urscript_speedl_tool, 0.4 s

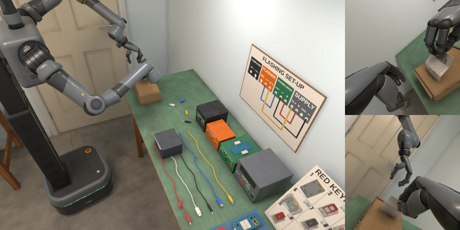R -178 828 1258, -17 84 51, -21 -54 82, 0, tips 16 40 123, 24 51 125, 6 53 124, -13 49 120. L -255 814 1390, -6 100 -2, -94 -6 -33, 40, tips 17 -19 123, 26 -75 125, 6 -75 125, -15 -76 121. Base. Camera 990, 0 68 73, 100 0 0

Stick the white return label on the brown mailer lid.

speedl(in_tool([-0.007, -0.100, 0.042, 0.00, 0.00, 0.00]), a=5) # right
rq_move(255) # right
set_thumb([0.000, 0.000, 0.000]) # right
set_index([0.000, 0.000, 0.000]) # right
set_middle([0.000, 0.000, 0.000]) # right
set_ring([0.000, -0.003, 0.000]) # right
speedl(in_tool([0.139, -0.015, 0.088, -0.10, 0.01, 0.14]), a=5) # left
rq_move(149) # left
set_thumb([0.000, 0.000, 0.000]) # left
set_index([0.000, 0.000, 0.000]) # left
set_middle([0.000, 0.000, 0.000]) # left
set_ring([0.000, 0.000, 0.000]) # left
set_base([0.000, 0.000, 0.000])
